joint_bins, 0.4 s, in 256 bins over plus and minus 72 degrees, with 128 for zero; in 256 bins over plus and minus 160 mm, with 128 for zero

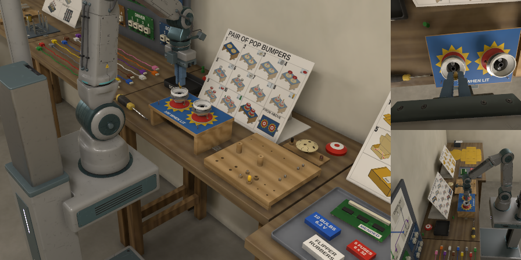R joints 6 2 17 124 -2 54 12, 411 64 149, 0 -1 -100, -1 -100 1, 9. Torso joints 510. Base. Camera -474 -1009 821, 56 63 -53, 75 -66 1

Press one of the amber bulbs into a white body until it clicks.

127 129 129 128 127 127 130 1 128 128 128 128
